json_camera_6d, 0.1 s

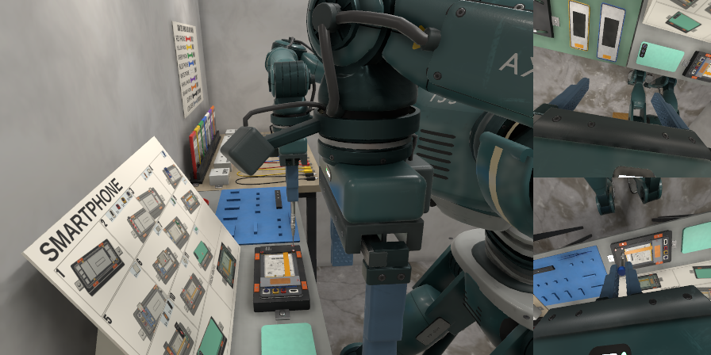R 49 29 695, 5 93 35, 1 35 -94, 13. L 74 95 300, 5 94 35, -1 -35 94, 110. Base. Camera 1248, -5 -94 -35
{"right": {"position": [0.049, 0.029, 0.695], "rotation": [0.999, -0.052, -0.005, 0.014, 0.352, -0.936], "gripper": 0.013}, "left": {"position": [0.074, 0.095, 0.300], "rotation": [-0.999, 0.051, 0.007, -0.011, -0.350, 0.937], "gripper": 0.110}, "base": [0.000, 0.000, 0.000]}

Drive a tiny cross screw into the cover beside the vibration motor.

{"right": {"position": [0.049, 0.029, 0.695], "rotation": [0.879, -0.208, 0.428, 0.473, 0.289, -0.832], "gripper": 0.000}, "left": {"position": [0.074, 0.095, 0.300], "rotation": [-0.999, 0.051, 0.007, -0.011, -0.350, 0.937], "gripper": 0.110}, "base": [0.000, 0.000, 0.000]}
